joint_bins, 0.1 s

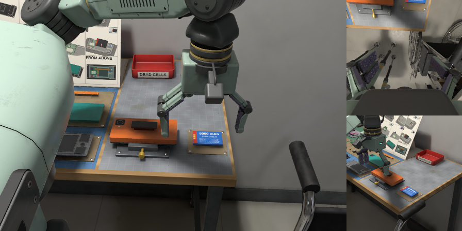R joints 5 116 61 111 54 104 52, 350 -348 183, 0 0 -100, 0 -100 0, 120. Torso joints 526. Base. Camera -95 -279 559, 79 -3 -61, -2 -100 3

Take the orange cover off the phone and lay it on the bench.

128 128 128 128 128 128 128 255 128 137 129 128
